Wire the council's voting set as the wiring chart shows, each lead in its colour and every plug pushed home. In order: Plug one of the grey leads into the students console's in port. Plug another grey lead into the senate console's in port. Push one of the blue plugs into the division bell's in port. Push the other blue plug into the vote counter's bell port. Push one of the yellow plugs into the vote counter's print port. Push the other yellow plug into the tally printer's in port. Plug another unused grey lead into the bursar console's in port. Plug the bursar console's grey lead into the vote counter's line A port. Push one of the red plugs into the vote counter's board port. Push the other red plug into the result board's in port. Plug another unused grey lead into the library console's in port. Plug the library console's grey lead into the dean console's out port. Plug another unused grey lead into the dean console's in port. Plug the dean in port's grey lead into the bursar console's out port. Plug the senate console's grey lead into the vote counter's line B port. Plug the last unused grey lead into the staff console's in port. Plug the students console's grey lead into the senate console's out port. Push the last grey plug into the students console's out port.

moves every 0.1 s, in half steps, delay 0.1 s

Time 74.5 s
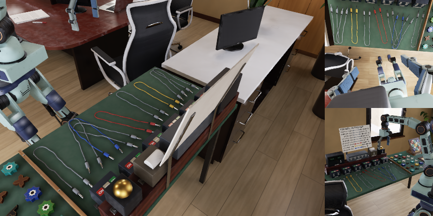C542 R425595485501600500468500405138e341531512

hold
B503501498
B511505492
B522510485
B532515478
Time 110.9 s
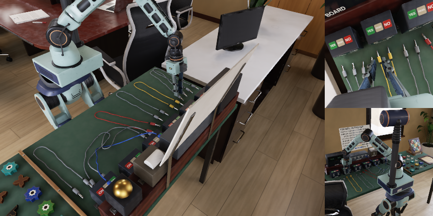C542 R528686492514598488432500427022e454560519

R493542504501494501500
R496548504501494501500
R499548504500496500500
R499540501
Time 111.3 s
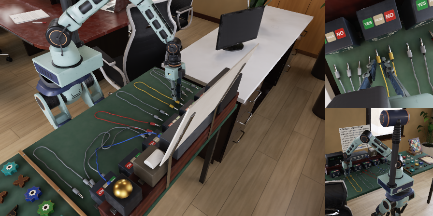C542 R526695493513598489434500424022e457564518

R500528500
R501512499
R500504500
hold
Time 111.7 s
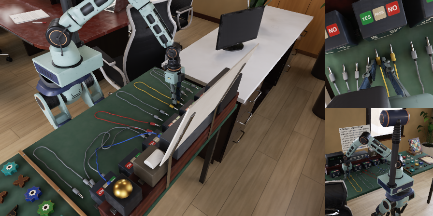C542 R527700493514598488435500424022e460567518

R500500500500500500478
hold
hold
hold
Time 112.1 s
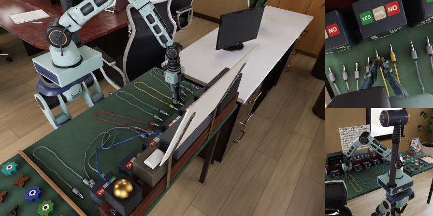C542 R527700493514598488435500424013e460567518

hold
hold
hold
hold
R496478490e492486500
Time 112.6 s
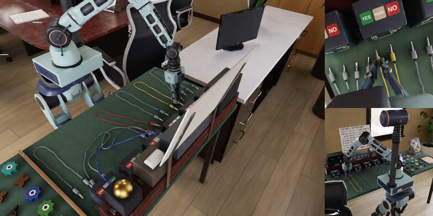C542 R527700493514598488435500424012e460567518

R491456477e480470495
R484438462e470458479
R475434445e466452469
R468438435501498501500e464454462
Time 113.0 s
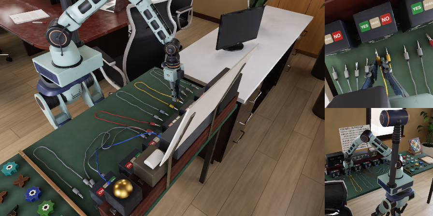C542 R525692488514598488435500424012e456561516

R464446426
R459454421
R459458418499498501500
R461466417
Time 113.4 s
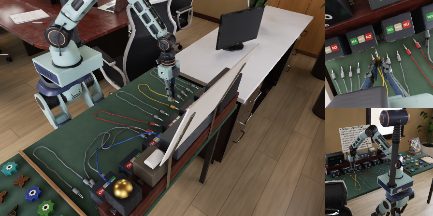C542 R516679472514598489436501424012e447552507

R459472416500498500500
R459476413500498500500
R458478411
R462482413
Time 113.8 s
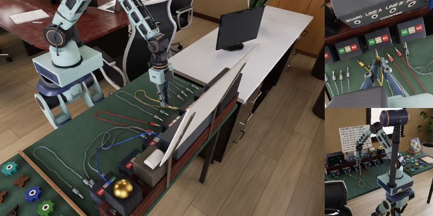C542 R507672453514598489437500422012e441547496

R465486410499498501500
R472490411
R478492411
R493496427
